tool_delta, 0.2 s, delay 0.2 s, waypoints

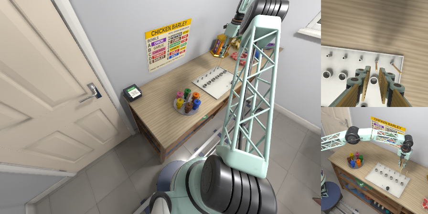R 584 535 994, -1 100 -1, 78 1 62, 22. Base. Camera 735, 0 81 58, 100 0 0

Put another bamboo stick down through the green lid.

R502504501498501500500 B500500500
